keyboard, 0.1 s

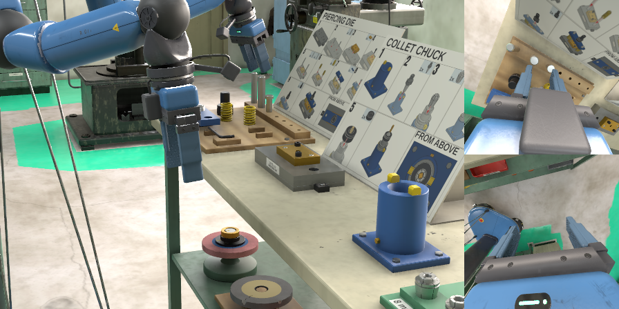R -72 349 1098, 11 99 -6, 30 -9 -95, 94. L 68 357 1968, 31 94 15, 62 -7 -78, 38. Base. Camera 489, 0 29 96, 100 0 0

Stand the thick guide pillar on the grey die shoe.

L> d4 f1 w8 i1 e2 j1
